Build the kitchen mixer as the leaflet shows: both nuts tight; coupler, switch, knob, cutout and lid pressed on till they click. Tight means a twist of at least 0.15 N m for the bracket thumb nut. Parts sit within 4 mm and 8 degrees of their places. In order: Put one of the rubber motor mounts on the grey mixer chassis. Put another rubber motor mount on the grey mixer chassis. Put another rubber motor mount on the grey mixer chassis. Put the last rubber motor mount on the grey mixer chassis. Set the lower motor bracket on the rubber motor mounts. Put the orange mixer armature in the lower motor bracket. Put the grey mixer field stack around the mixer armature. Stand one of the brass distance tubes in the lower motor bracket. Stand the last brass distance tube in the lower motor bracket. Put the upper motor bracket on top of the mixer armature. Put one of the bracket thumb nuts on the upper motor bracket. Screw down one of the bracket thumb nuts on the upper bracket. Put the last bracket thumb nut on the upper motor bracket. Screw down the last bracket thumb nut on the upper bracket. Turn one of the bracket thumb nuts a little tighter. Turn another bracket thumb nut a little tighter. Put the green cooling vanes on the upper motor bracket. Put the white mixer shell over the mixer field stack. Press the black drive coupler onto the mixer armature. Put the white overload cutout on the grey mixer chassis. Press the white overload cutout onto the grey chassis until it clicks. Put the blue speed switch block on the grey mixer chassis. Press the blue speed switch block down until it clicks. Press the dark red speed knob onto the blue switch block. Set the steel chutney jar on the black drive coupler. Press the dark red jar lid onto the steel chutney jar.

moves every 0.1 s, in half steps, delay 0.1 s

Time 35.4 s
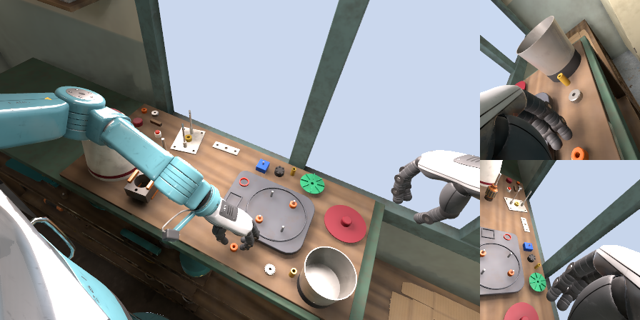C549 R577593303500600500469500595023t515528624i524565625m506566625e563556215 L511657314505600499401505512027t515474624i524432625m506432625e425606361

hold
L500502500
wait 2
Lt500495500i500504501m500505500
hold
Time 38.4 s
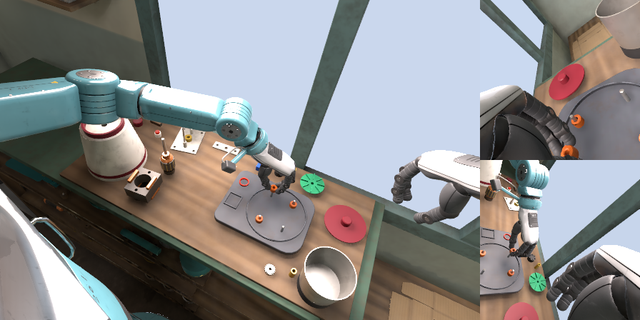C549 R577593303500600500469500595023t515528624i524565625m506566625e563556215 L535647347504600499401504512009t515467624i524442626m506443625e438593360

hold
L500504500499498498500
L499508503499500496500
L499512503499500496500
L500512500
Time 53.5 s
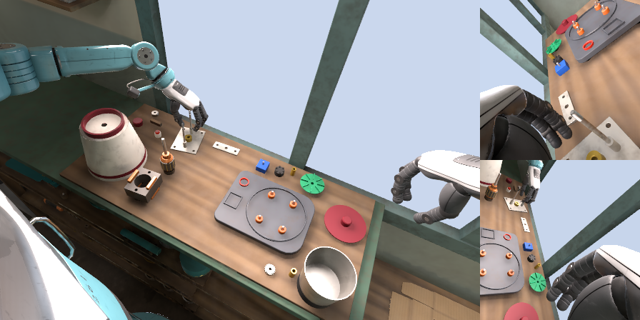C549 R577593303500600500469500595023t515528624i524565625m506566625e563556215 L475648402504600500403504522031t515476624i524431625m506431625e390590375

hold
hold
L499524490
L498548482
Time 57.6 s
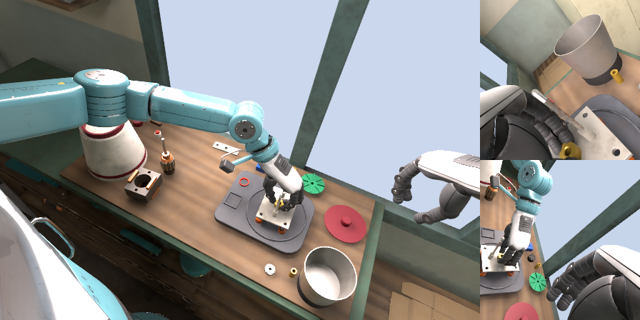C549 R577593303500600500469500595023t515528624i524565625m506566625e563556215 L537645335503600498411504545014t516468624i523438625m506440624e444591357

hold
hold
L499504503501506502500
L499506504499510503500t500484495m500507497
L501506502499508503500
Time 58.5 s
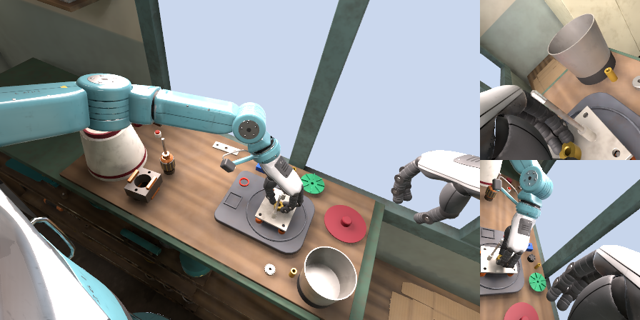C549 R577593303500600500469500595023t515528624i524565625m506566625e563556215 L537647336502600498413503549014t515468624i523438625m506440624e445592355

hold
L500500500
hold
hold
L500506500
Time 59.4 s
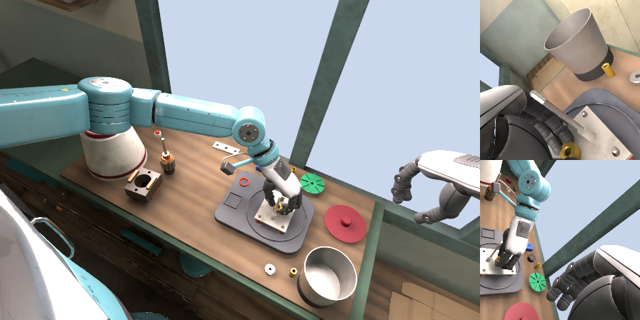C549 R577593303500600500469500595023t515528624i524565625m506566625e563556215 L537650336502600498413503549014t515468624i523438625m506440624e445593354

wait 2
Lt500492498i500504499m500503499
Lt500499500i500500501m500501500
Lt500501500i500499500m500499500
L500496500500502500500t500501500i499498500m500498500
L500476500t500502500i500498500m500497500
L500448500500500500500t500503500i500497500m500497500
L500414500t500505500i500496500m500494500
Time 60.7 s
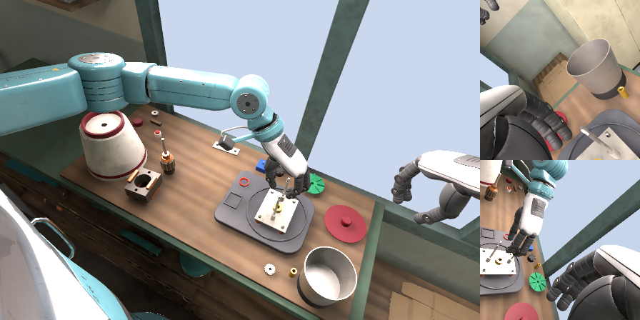C549 R577593303500600500469500595023t515528624i524565625m506566625e563557215 L534629337502600498413503549028t515475624i523432626m506432625e443583361

L388478556498482501500i501499500m500499500e384490564
L379490561498480501500e371496556
L377492562500482500500e368496542
L377492562500482500500e368494529
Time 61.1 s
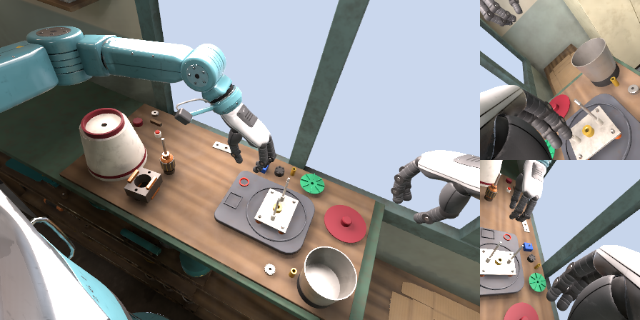C549 R577593303500600500469500595023t515528624i524565625m506566625e563556215 L510621349504600499407504536029t515475624i524431626m506431625e413579376

L377492562498482501500e368492516
L379492561499480503500e371490505
L379492561501480502500e371488492
L379496561500482500500e369486480
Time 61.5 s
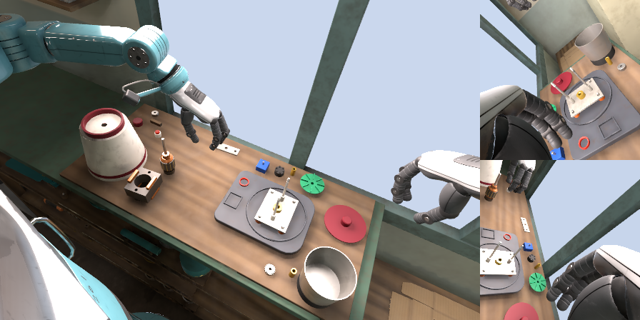C549 R577593303500600500469500595023t515528624i524565625m506566625e563556215 L488619361504600499403504525029t515475624i524431626m506431625e392577378

L386506557498484501500
L421540541499488503500
L461572521501494502500
L486580509501498502500
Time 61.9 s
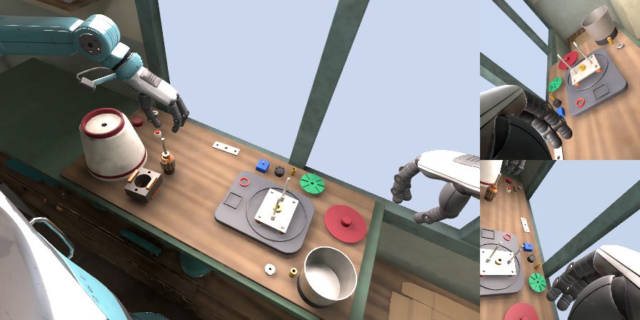C549 R576593303500600500469500595023t515528624i524565625m506566625e563556215 L466622372505600500401505513029t515475624i524431626m506431625e369576373

L496566501
L498538501
L500514500
hold
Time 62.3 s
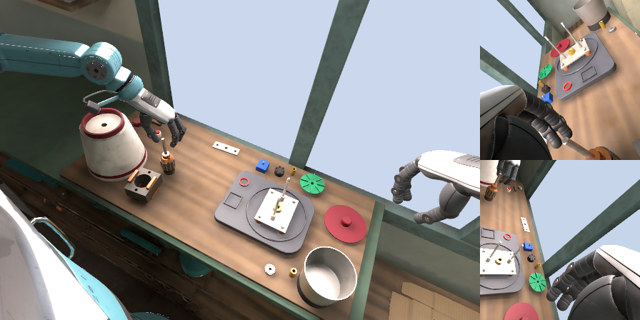C549 R577593303500600500469500595023t515528624i524565625m506566625e563556215 L464635373504600500401504513029t515475624i524431626m506431625e368580372

hold
hold
L499522490499500498500
L499544479
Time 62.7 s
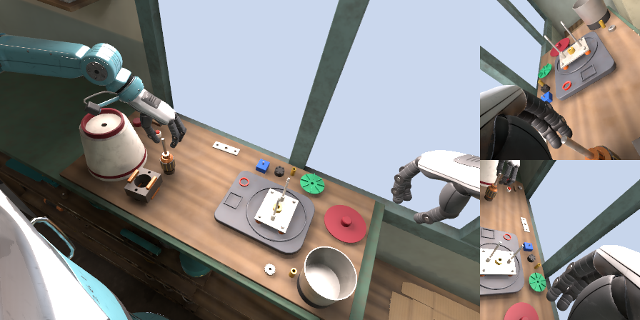C549 R577593303500600500469500595023t515528624i524565625m506566625e563556215 L464635373504600500401504512029t515475624i524431626m506431625e368581372

L499550484
L500540494
L500524500
hold
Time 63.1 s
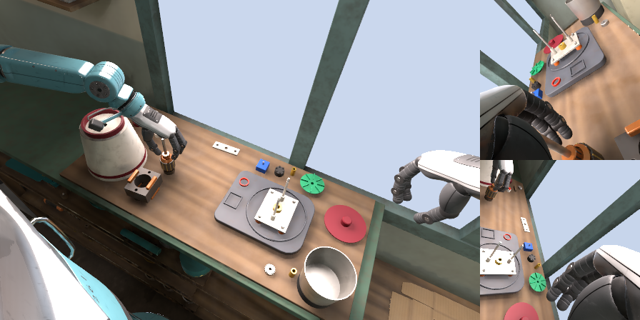C549 R577593303500600500469500595023t515528624i524565625m506566625e563556215 L464645370504600499401504513029t515475624i524431626m506431625e368584371

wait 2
Lt500495500i500506500m500505500
Lt500490500m500510500
Li500506499
Lt500496500i499506500m500505500
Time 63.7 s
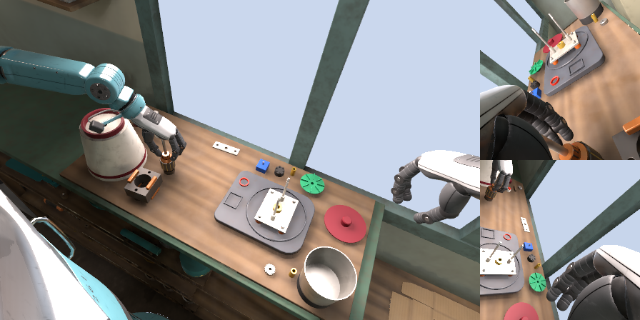C549 R577593303500600500469500595023t515528624i524565625m506566625e563556215 L464645370505600500401505513021t515471624i524435626m506435625e368584371

Lt500501500i499501500m500500499
Lt501490497i499505499m500505498
Lt502479492i499509496m499509496
Lt502482494i499507497m499507497
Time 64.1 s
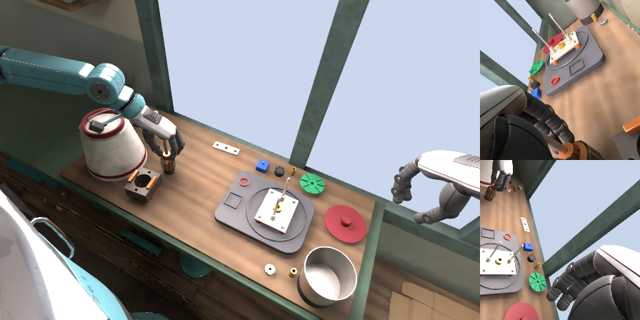C549 R577593303500600500469500595023t515528624i524565625m506566625e563556215 L464645370505600500401505513015t515468624i524439625m506439625e368584371

L500492500i499508497m499508497
L500478500
L504456494t501483494i498509497m500508497
L512434485t502481493i498510497m500508497
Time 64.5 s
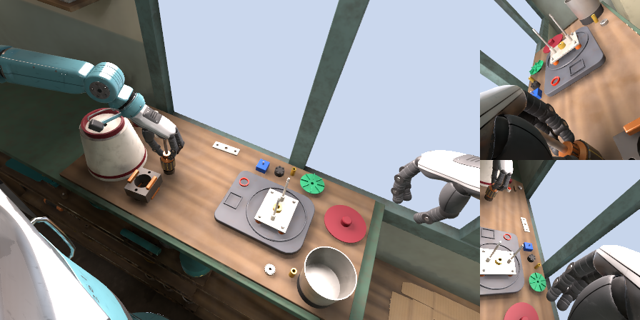C549 R577593303500600500469500595023t515528624i524565625m506566625e563556215 L464644370504600500401504512011t515466624i524439625m506441624e368584371

L532432468t502479492i498511496m500509496e523480513
L557454443e553494520
L572480425e577512521
L578490419t501480493e590518518
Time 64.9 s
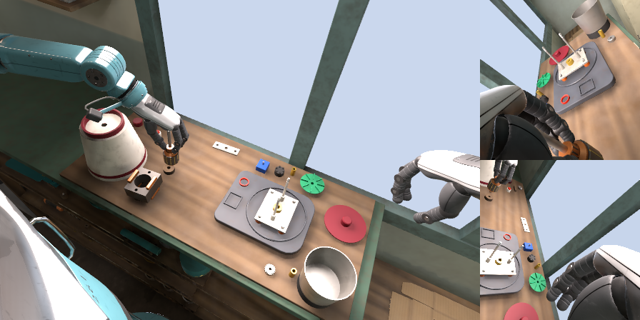C549 R577593303500600500469500595023t515528624i524565625m506566625e563556215 L470632363505600500401505512011t515466624i524439625m506441625e373581374

L579490421500498500500t501481493i498510497m500508497e597516514
L578490419t501482493e603516506
L584490428t501483494i498509497e607514498
L592490446t501484494m500507497e609510491
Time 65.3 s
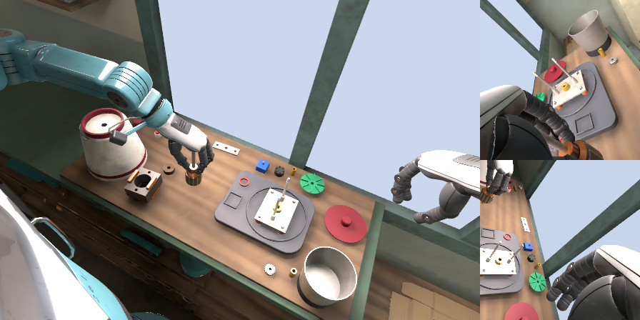C549 R577593303500600500469500595023t515528624i524565625m506566625e563556215 L487631347504600500401504512011t515466624i524439625m506440625e393585376

L600492465t501485495e609504485
L607490479i498508497
L611490486t501486495m500506497
L611490491
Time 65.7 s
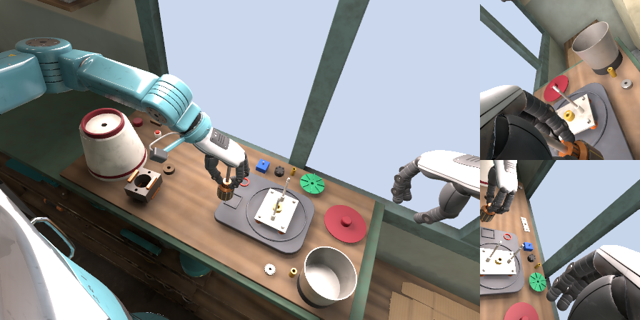C549 R577593303500600500469500595023t515528624i524565625m506566625e563556215 L507629338503600499401503512011t515466624i524439625m506440625e416586373

L607490492
L599492492
L580502494t501484494i498509497m500507497
L554516497t501483494
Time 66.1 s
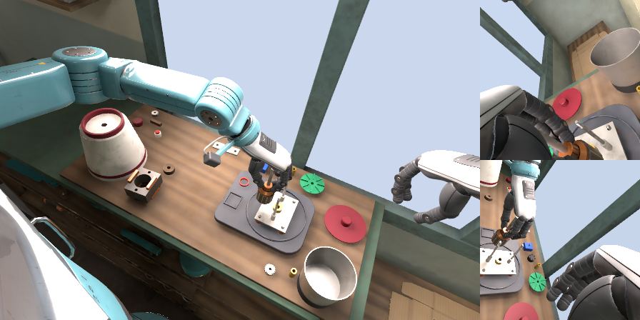C549 R577593303500600500469500595023t515528624i524565625m506566625e563556215 L530628336503600499401503512012t515466624i524439625m506440625e436585365

L527520499
L509512501m499508497
hold
hold
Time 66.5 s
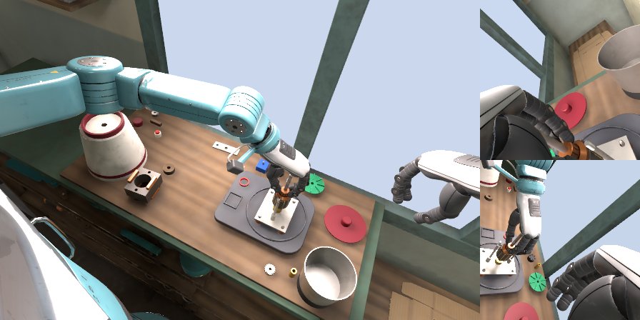C549 R577593303500600500469500595023t515528624i524565625m506566625e563556215 L537631335504600499401504512012t515466624i524439625m506440625e442586360

hold
L497500503503500495500
L493502504505500490500
L492504503e487502511
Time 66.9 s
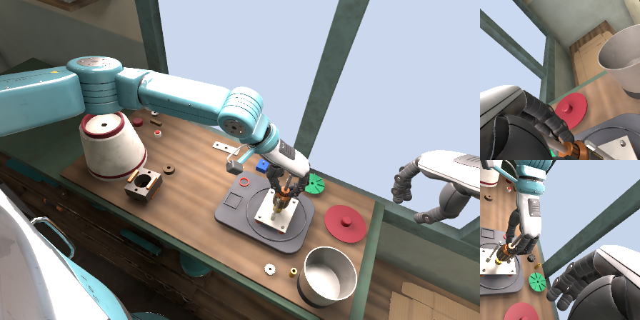C549 R577593303500600500469500595023t515528624i524565625m506566625e563556215 L537631335505600500401505512011t515466624i523439625m506441625e441586360

L498502501e495498504
L500504500e500498500
L500506500
hold
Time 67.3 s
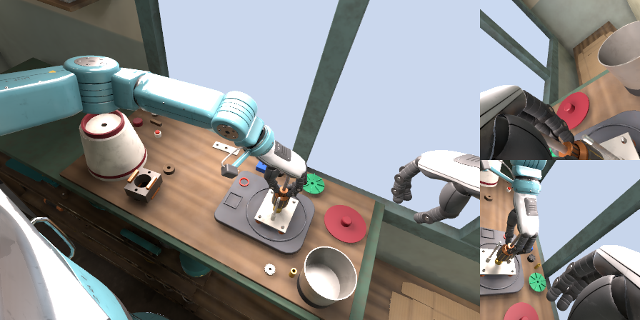C549 R577593303500600500469500595023t515528624i524565625m506566625e563556215 L537633336509600502401508512011t515466624i523439625m506441625e440587361

hold
hold
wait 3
L499496498
hold
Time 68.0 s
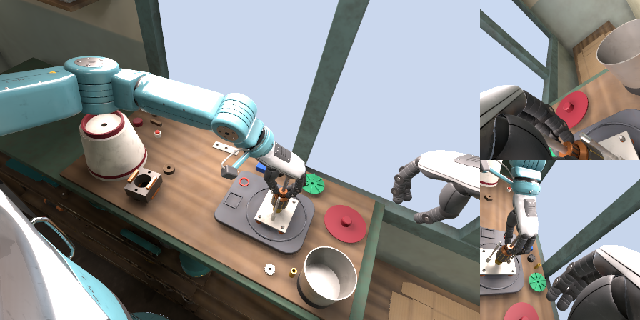C549 R577593303500600500469500595023t515528624i524565625m506566625e563556215 L536633336508600502401508512011t515466624i523439625m506441625e440587361

hold
L500498500
Lt500484494i499509497
L500502500
L500506500
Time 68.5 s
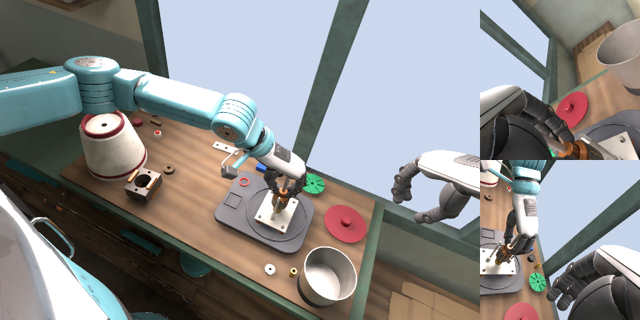C549 R577593303500600500469500595023t515528624i524565625m506566625e563556215 L536633336508600502401508512011t515466624i524439625m506441625e440587361

L500508500
L499506498
L499504498
hold
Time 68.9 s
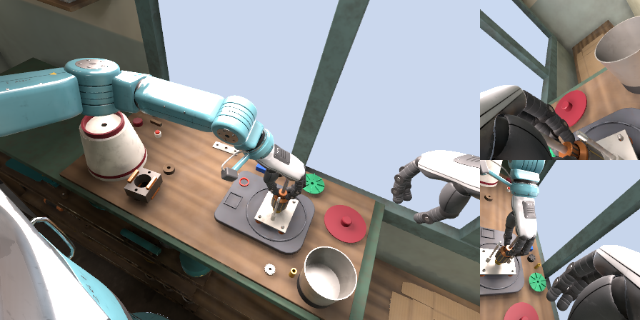C549 R577593303500600500469500595023t515528624i524565625m506566625e563556215 L536635336509600502401508512011t514466624i524439625m506441625e440588361

hold
hold
L500500500502498499500t500492498i499504499m500504499
Lt501500500i500501500m500501500
L498498501500500500500t500501500i500499500m500499500
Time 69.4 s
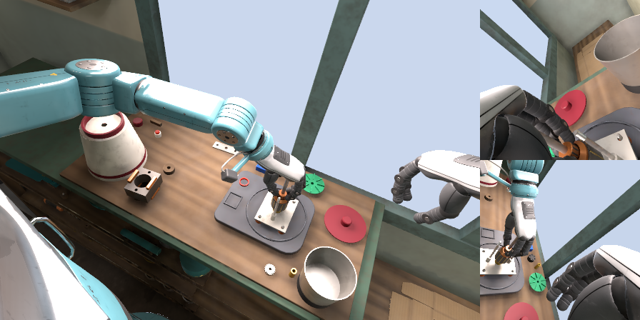C549 R577593303500600500469500595023t515528624i524565625m506566625e563556215 L537635336509600502401508511012t514466624i524439625m506441625e440588361

L498494501500502500500t500501500i500498500m500498500
L500472500t500501500i500497500m500497500
L500444500500500500500t500502500i500497500m500497500
L500408500t500509500i500492500m500491500
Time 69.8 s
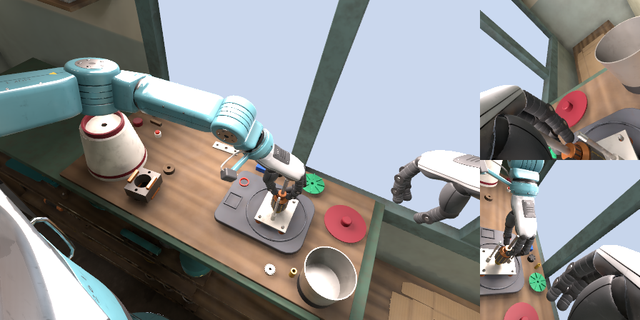C549 R577593303500600500469500595023t515528624i524565625m506566625e563556215 L536633336509600503401509512016t515469624i524437625m506438625e440587361

L492390503t500514500i500487500m500486500
L453422509503504501500t500518500i500483500m500482500e466456532
L408476520505508503500t500519500i500482500m500482500e424484551
L379522528507510502500t501515500i500486500m500486500e394510554
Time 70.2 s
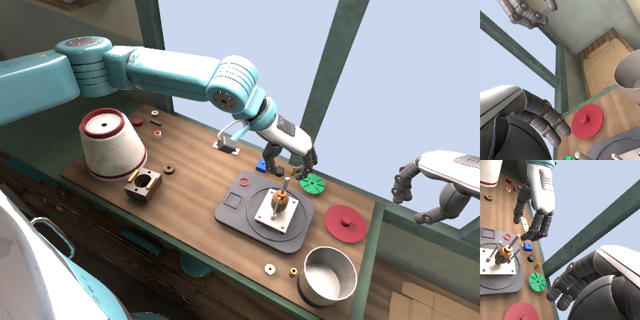C549 R577593303500600500469500595023t515528624i524565625m506566625e563556215 L533614336509600503401509513042t515481624i524424625m506425626e438578365

L370544528507510502500e380524546
L367554525507510502500e373522538
L366556528509510503500e370520526
L366556528509510503500e366514515
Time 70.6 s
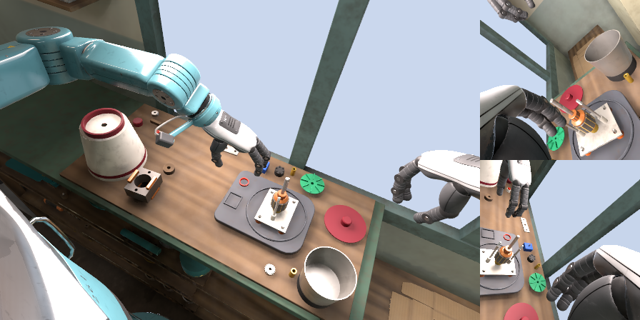C549 R577593303500600500469500595023t515528624i524565625m506566625e563556215 L507621342509599508402508520070t515496624i524410625m506411626e414581375

L366554528508512504500e361510502
L366554528508512504500e361502489
L368554527508510504500
L379550523507510502500
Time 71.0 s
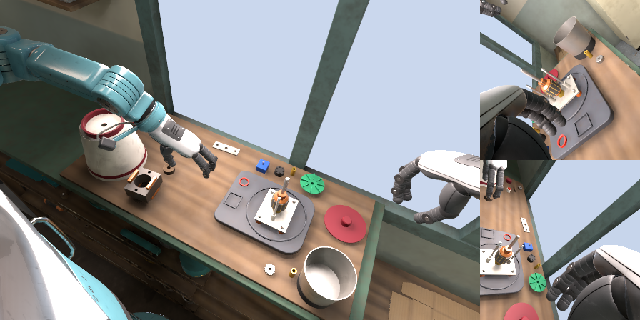C549 R577593303500600500469500595023t515528624i524565625m506566625e563556215 L480632349509599514404505528071t515496624i524410625m506411626e385583376

L393544521505508503500
L413536518505506503500
L433528514503506503500
L462516506
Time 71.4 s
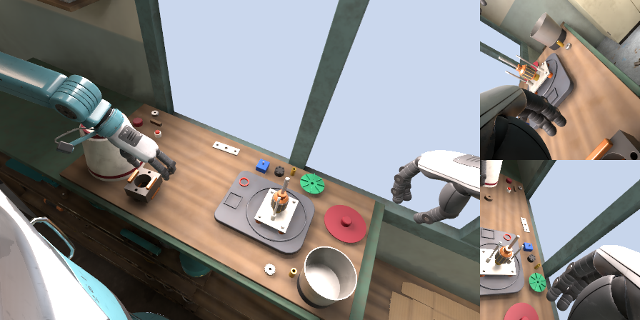C549 R577593303500600500469500595023t515528624i524565625m506566625e563556215 L457641353509598518406503533071t515496624i524410625m506411626e361581369

hold
hold
hold
hold
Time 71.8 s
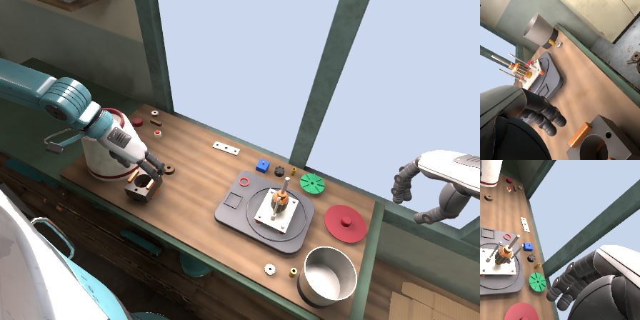C549 R577593303500600500469500595023t515528624i524565625m506566625e563556215 L452643354509598519406502535071t515496624i524410625m506411626e357579367

L498524494502498499500
L496546487
L496550489
L497540497
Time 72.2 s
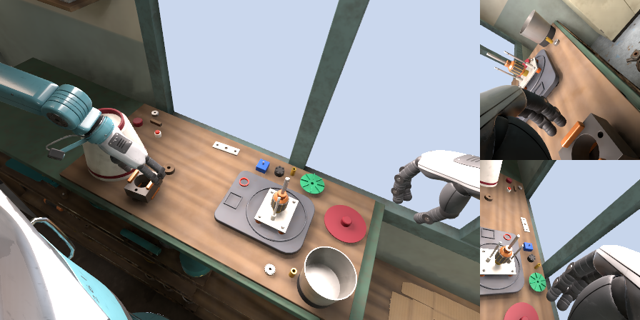C549 R577593303500600500469500595023t515528624i524565625m506566625e563556215 L452647353509598519406502534071t515496624i524410625m506411626e357581366

L499524498
hold
hold
hold
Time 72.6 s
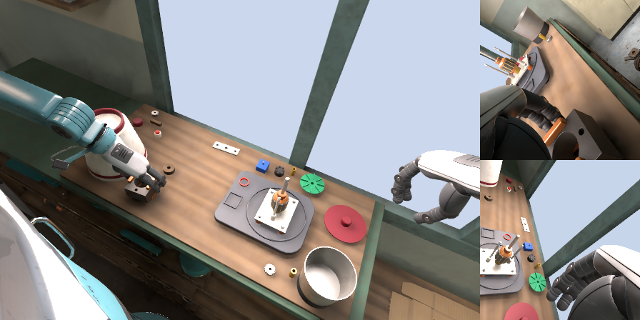C549 R577593303500600500469500595023t515528624i524565625m506566625e563556215 L452653352509598519406502534071t515496624i524410625m506411626e358584366

Lt500494500i499505500m501505500
hold
Lt500494500i500505500m500505500
Lt500495500i500505500m500505500
Lt499500500i500505500m500505500
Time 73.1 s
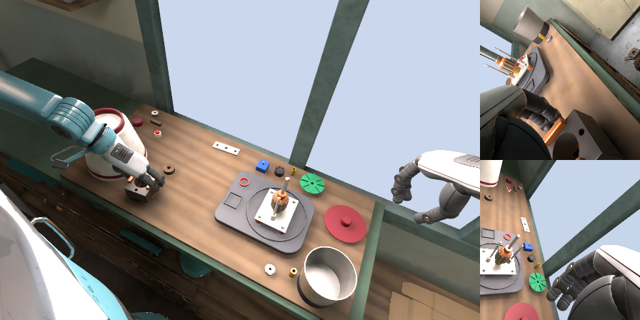C549 R577593303500600500469500595023t515528624i524565625m506566625e563556215 L452653352509598519406502534060t516491624i524416625m506416626e358584366

Li500505500m500501500
Lt500488500m500505499
Lt501475497i499509499m500510497
Lt502465493i499514498m499515496
Li499515498
L500492500t502467493i499517498m499517496
L502480499
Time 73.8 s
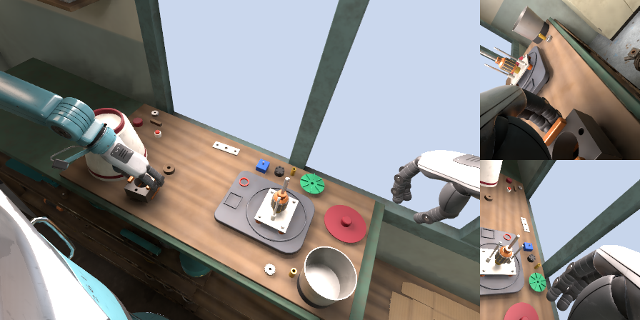C549 R577593303500600500469500595023t515528624i524565625m506566625e563556215 L451653352509598519406502534056t515489624i524418625m506418625e358584366

L516460497
L537440492500502500500
L563426485
L581426484500504500500e584494537
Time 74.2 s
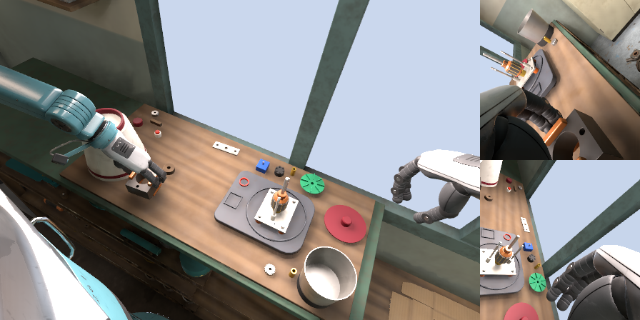C549 R576593303500600500469500595023t515528624i524565625m506566625e563556215 L455646352509598519406501535056t515489625i524418625m506418625e360583368

L591432482
L593436482500504500500
L592436480
L593434482501504497500
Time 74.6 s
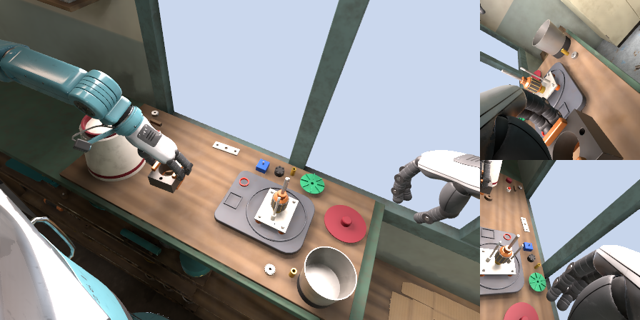C549 R577593303500600500469500595023t515528624i524565625m506566625e563556215 L473633348508598519407501537056t516489625i524418625m506418625e380582375

L593436482
L593436482499504498500e602474502
L592434480499504498500e600466496
L592434480e597464489
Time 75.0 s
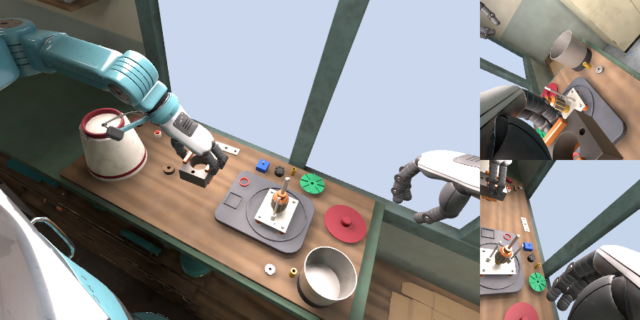C549 R577593303500600500469500595023t515528624i524565625m506566625e563556215 L492621344509598519408501539056t516489625i524418625m506418625e401579377

L592436480500504500500e596464483
L593434482499504498500e591464476
L591434482e589464468
L591434482501502497500e588462460
